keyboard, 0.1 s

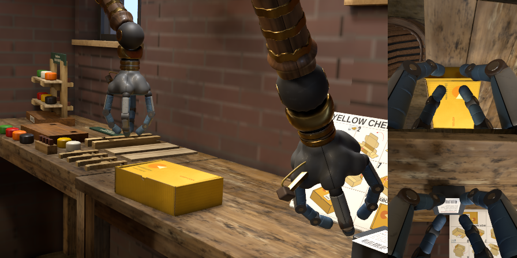R 287 305 957, 40 85 34, 3 -38 93, 44, tips 0 -32 179, 32 0 179, 0 32 179, -31 0 179. L -189 275 1647, 0 100 0, 4 0 100, 43, tips 0 32 179, 32 0 179, 0 -31 179, -32 0 179. Base. Camera 452, 1 16 99, 100 -4 0

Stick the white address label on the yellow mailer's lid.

R> d1
